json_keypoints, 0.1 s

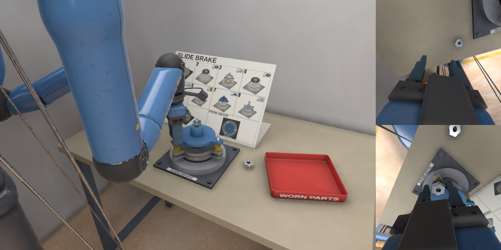R 368 -85 121, 0 0 -100, 58 82 0, 45. L 312 117 132, 0 0 -100, -38 -92 0, 58. Base. Camera -140 -574 586, 65 56 -52, 63 -77 -4
{"right": {"points": [367.9, -84.9, 240.7, 349.5, -111.1, 120.6, 387.1, -58.1, 120.8]}, "left": {"points": [312.7, 117.8, 252.5, 297.5, 81.3, 132.6, 327.4, 153.7, 132.4]}, "base": [0.0, 0.0, 0.000]}

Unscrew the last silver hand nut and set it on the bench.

{"right": {"points": [368.0, -84.7, 240.5, 339.1, -98.7, 120.3, 397.7, -70.6, 120.6]}, "left": {"points": [312.8, 117.8, 252.4, 297.7, 81.3, 132.5, 327.6, 153.6, 132.3]}, "base": [0.1, 0.1, 0.000]}
